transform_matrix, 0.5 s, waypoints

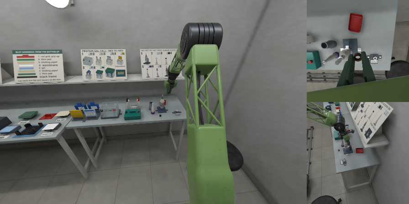R 929 -60 994, 22 6 -97, 21 -98 -1, 19. Base. Camera 29 185 1447, 85 -9 -52, -11 -99 0
matrix: 0.951 0.214 0.221 0.929 0.206 -0.977 0.061 -0.060 0.229 -0.012 -0.973 0.994; gripper: 0.019
base: 0.000 0.000 0.000

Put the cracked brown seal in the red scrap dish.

matrix: 0.709 0.558 0.430 1.008 0.471 -0.830 0.300 -0.075 0.524 -0.010 -0.851 0.906; gripper: 0.015
